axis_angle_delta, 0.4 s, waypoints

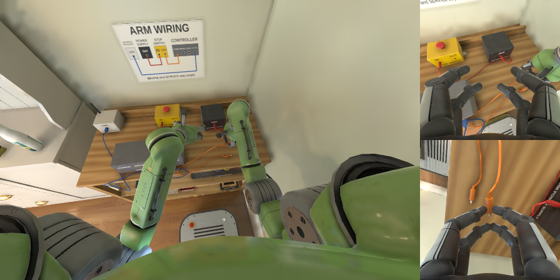R 481 -174 84, 8 -1 -100, 94 34 7, 7, tips 18 -12 147, 18 11 147, -18 6 146, -18 -6 146. L 471 15 245, 69 -26 -67, -35 -94 0, 72, tips 18 44 146, 18 -44 147, -18 -22 147, -18 22 147. Base. Camera 101 -9 728, 53 -7 -85, -14 -99 0

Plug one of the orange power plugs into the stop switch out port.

right position: 2.1 4.5 4.8; rotation: 0.67 -0.44 0.60 29.0; gripper: 0.0; thumb: 0.0 0.6 -0.2; index: 0.0 -0.8 -0.3; middle: 0.0 -0.7 -0.3; ring: 0.0 0.7 -0.3
left position: 0.0 0.0 0.0; rotation: 0.40 -0.84 0.36 0.1; gripper: 7.2; thumb: 0.0 0.0 0.0; index: 0.0 0.0 0.0; middle: 0.0 -0.1 0.0; ring: 0.0 0.1 0.0
base: 0.0 0.0 0.0
